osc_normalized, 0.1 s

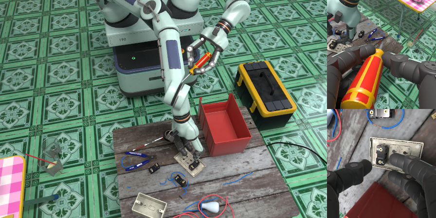R 847 -3 88, 30 16 -94, -83 -45 -34, 26, tips 0 -27 176, 15 21 178, -15 22 177. L 586 67 283, 46 -73 -51, -71 -65 28, 5, tips 0 10 172, 15 -18 177, -15 -16 181. Camera 1300 -205 999, -60 13 -79, 22 98 -1

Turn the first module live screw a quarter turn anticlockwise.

[0.000, 0.000, 0.000, 0.000, 0.000, 0.000, 0.82, 0.000, 0.055, -0.019, 0.000, -0.043, -0.009, 0.000, -0.038, -0.016, 0.000, 0.000, 0.000, 0.000, 0.000, 0.000, 1.00, 0.000, 0.000, 0.000, 0.000, 0.000, 0.000, 0.000, 0.000, 0.000]
